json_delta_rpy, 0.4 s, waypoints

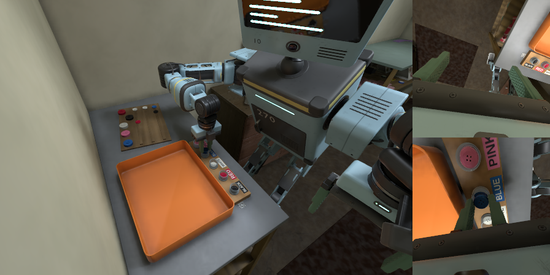R 374 -137 66, 1 -1 -100, -99 16 -1, 27. L 460 363 299, 0 1 -100, 0 -100 -1, 110. Base. Camera 748 319 628, -48 -59 -65, -78 62 3

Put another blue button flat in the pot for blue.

{"right": {"position": {"x": 1.5, "y": -0.5, "z": -5.0}, "grip": 0.33}, "left": {"position": {"x": 0.0, "y": 0.0, "z": -0.1}}, "base": {"forward": -0.2, "left": 0.1, "turn_left": 0.0}}
